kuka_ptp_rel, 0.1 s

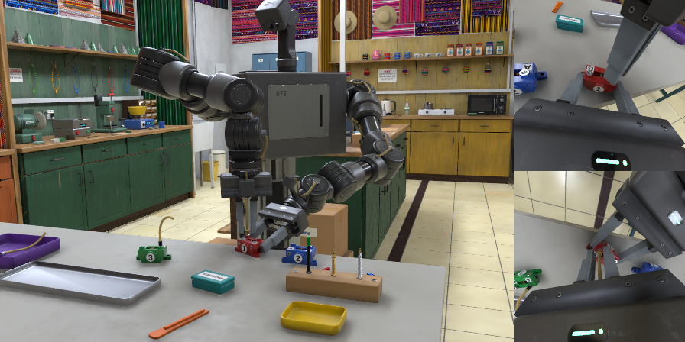R joints 107 42 -118 98 -72 10 163, 535 -347 52, 0 0 -100, 32 95 0, 16. L joints 59 -15 -79 58 -19 -13 -123, 551 -334 18, 30 -86 -40, -94 -33 0, 54. Torso joints 699. Camera 1556 -756 347, -91 39 -15, 40 92 -2

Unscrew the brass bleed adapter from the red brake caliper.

R: GRIP(0.0)
L: GRIP(44.5)
